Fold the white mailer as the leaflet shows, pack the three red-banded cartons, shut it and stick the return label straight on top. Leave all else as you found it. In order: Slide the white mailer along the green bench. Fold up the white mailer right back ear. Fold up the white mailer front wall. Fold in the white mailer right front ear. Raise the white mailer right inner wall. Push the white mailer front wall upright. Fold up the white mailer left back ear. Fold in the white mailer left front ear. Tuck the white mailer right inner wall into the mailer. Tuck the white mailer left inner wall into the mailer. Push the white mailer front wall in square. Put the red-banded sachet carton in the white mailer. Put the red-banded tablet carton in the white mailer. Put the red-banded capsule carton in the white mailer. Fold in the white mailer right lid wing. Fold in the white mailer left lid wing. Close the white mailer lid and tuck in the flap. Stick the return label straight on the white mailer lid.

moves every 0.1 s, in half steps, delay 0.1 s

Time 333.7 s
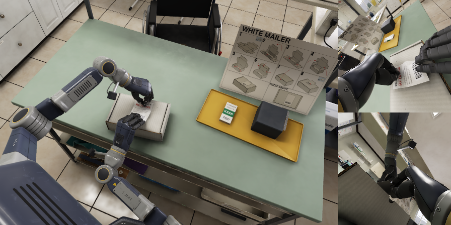C557 R479700370551531580498407537000t516542623i521550625m505551624r489542618l472549609e516718270 L486704390507600499400507498000t513456623i521451625m504449624r487449621l473447609e401669344

R500494500t500498500i502502500m498501500r500502500l500502500
R501494501t501500500i504501501r500501500l500501500
R501494501t500499500i501501500m499502500r500502500l500503500
R501494501t500500499l500501500
R501494501t500491499i500511499m500510500r499512501l499513500
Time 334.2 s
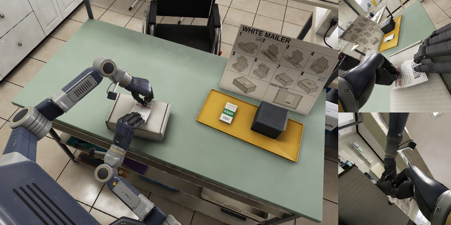C557 R479698370551531580498407537000t516538624i521552626m502552624r489543618l472551609e515718270 L486704390507600499400507498000t513456623i521451625m504449624r487449621l473447609e401669344

R501494501t499495500i500507500m501506500r499512502l500509500
R501494501t499489500i500511500m501510501r499515503l500511500
R501496501t499491500r500512502l500508500
R500498492t499491500m501505500r500509502l500507500
R499500482m501502500r500505501
